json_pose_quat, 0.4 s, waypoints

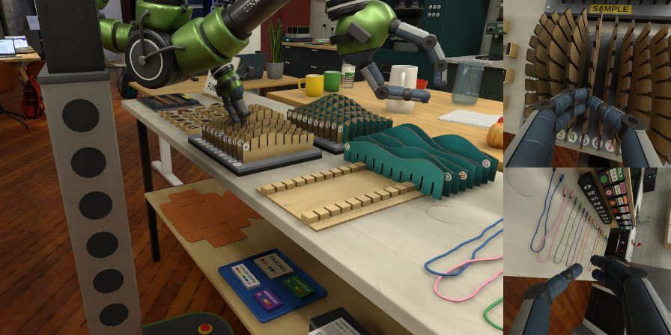R 335 -488 287, 57 -58 -59, 41 -42 81, 12, tips 0 -15 145, 12 14 147, -12 14 147. L 293 129 99, 37 23 -90, 20 -97 -16, 0, tips 0 8 144, 12 -7 146, -12 -7 146. Base. Camera -100 -905 381, 35 86 -36, 92 -38 -1
{"right": {"position": [0.335, -0.488, 0.287], "rotation": [0.421, 0.825, 0.335, 0.172], "gripper": 0.012, "thumb": [0.000, -0.015, 0.145], "index": [0.012, 0.014, 0.147], "middle": [-0.012, 0.014, 0.147]}, "left": {"position": [0.293, 0.129, 0.099], "rotation": [0.099, -0.972, -0.085, -0.197], "gripper": 0.000, "thumb": [0.000, 0.008, 0.144], "index": [0.012, -0.007, 0.146], "middle": [-0.012, -0.007, 0.146]}, "base": [0.000, 0.000, 0.000]}

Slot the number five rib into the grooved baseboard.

{"right": {"position": [0.336, -0.488, 0.287], "gripper": 0.013, "thumb": [0.000, -0.016, 0.146]}, "left": {"position": [0.295, 0.129, 0.099], "rotation": [0.099, -0.972, -0.085, -0.194], "thumb": [0.000, -0.015, 0.131], "index": [0.012, 0.013, 0.135], "middle": [-0.012, 0.014, 0.134]}}
